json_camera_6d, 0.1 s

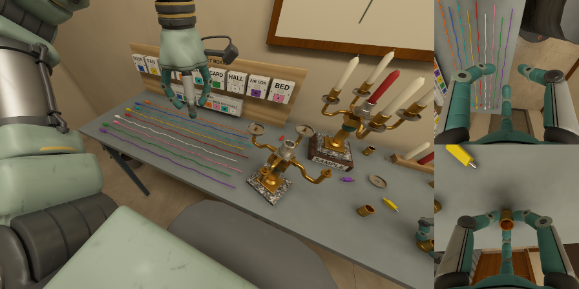R 579 270 386, 0 68 73, 47 65 -60, 27, tips 0 -22 147, 18 11 147, -19 11 147. L -62 -94 347, 0 68 73, 23 71 -66, 46, tips 0 31 146, 27 -15 146, -27 -16 147. Base. Camera 499, 0 -68 -73
{"right": {"position": [0.579, 0.270, 0.386], "rotation": [0.881, -0.347, 0.322, 0.474, 0.647, -0.597], "gripper": 0.027, "thumb": [0.000, -0.022, 0.147], "index": [0.018, 0.011, 0.147], "middle": [-0.019, 0.011, 0.147]}, "left": {"position": [-0.062, -0.094, 0.347], "rotation": [0.973, -0.171, 0.152, 0.229, 0.715, -0.661], "gripper": 0.046, "thumb": [0.000, 0.031, 0.146], "index": [0.027, -0.015, 0.146], "middle": [-0.027, -0.016, 0.147]}, "base": [0.000, 0.000, 0.000]}

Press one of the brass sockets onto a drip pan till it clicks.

{"right": {"position": [0.580, 0.270, 0.386], "rotation": [0.881, -0.347, 0.322, 0.474, 0.647, -0.597], "gripper": 0.009, "thumb": [0.000, -0.016, 0.147], "index": [0.013, 0.008, 0.147], "middle": [-0.016, 0.009, 0.147]}, "left": {"position": [-0.062, -0.094, 0.347], "rotation": [0.973, -0.171, 0.152, 0.229, 0.715, -0.661], "gripper": 0.046, "thumb": [0.000, 0.031, 0.146], "index": [0.027, -0.015, 0.146], "middle": [-0.027, -0.016, 0.147]}, "base": [0.000, 0.000, 0.000]}
